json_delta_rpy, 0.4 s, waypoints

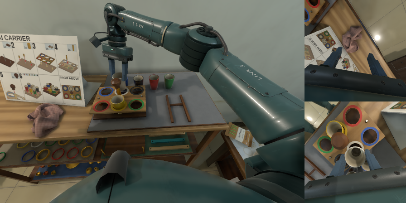R 550 18 936, -19 17 -97, 65 76 0, 51. L 444 367 1036, 12 -6 -99, -48 87 -11, 70. Base. Head -14 46. Camera 107 -20 1211, 67 -17 -72, -25 -97 0

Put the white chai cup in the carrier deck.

{"right": {"position": {"x": -4.8, "y": 0.8, "z": -16.1}, "rotation": {"roll": 0.5, "pitch": -0.1, "yaw": 0.0}, "grip": 0.38}, "left": {"position": {"x": 0.3, "y": 0.0, "z": -0.4}}, "head": {"pan": 0.1, "tilt": 0.0}}
